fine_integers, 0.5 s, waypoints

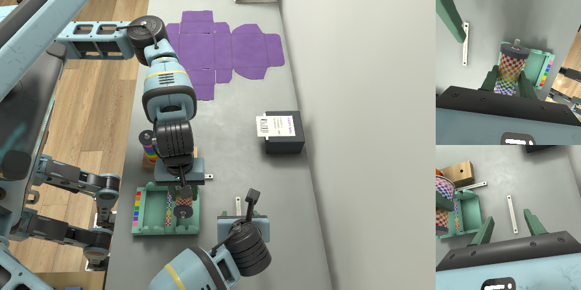R 624 -175 117, 0 58 -81, 100 0 0, 64. L 485 -124 133, 0 -20 -98, -100 -1 0, 41. Base. Camera 574 -431 882, 0 52 -85, 100 -1 -1
62422,-17488,11654,-18630,-18705,-6016,6436,48524,-12379,13320,21226,-21117,2112,4083,0,0,0

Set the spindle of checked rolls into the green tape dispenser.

62411,-17449,11669,-18633,-18704,-6018,6436,48495,-12095,10431,21961,-21851,805,2967,-1,-10,1
